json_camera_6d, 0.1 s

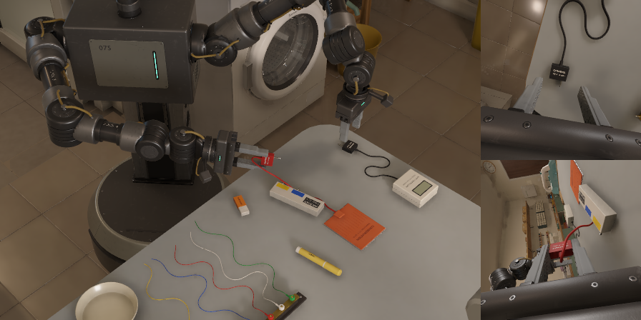R 56 -2 1854, 98 18 -4, -11 73 67, 34. L 297 -81 1971, -1 71 70, -59 56 -58, 58. Camera 1402, -2 -71 -70
{"right": {"position": [0.056, -0.002, 1.854], "rotation": [-0.146, 0.658, -0.738, -0.107, 0.732, 0.673], "gripper": 0.034}, "left": {"position": [0.297, -0.081, 1.971], "rotation": [0.809, 0.417, -0.414, -0.587, 0.565, -0.580], "gripper": 0.058}}

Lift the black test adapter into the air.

{"right": {"position": [0.057, -0.002, 1.858], "rotation": [-0.111, 0.423, -0.899, -0.134, 0.890, 0.435], "gripper": 0.017}, "left": {"position": [0.301, -0.079, 1.976], "rotation": [0.805, 0.417, -0.422, -0.593, 0.575, -0.563], "gripper": 0.058}}
